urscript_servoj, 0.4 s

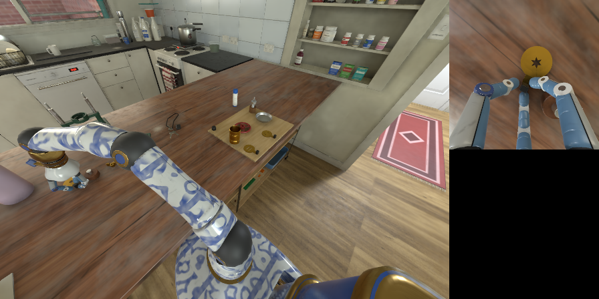R joints -8 49 31 56 -21 65 112, 654 270 17, 19 18 -97, 21 -97 -14, 21, tips 0 -19 146, 17 9 146, -15 9 146. Torso joints 420. Base. Head -46 46. Camera -4 93 556, 48 -50 -72, -72 -69 0
servoj([-0.1371, 0.8609, 0.5457, 0.9855, -0.3644, 1.1331, 1.9552])
rq_move(218)
set_thumb([0.000, -0.019, 0.146])
set_index([0.017, 0.009, 0.146])
set_middle([-0.015, 0.009, 0.146])
set_torso([0.420])
set_base([0.000, 0.000, 0.0000])
set_head([-0.8074, 0.7982])

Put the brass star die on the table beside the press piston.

servoj([-0.1470, 0.8517, 0.5459, 0.9342, -0.3555, 1.1890, 1.9460])
rq_move(215)
set_index([0.016, 0.009, 0.146])
set_middle([-0.018, 0.011, 0.147])
set_base([0.000, 0.000, 0.0001])
set_head([-0.8045, 0.7980])
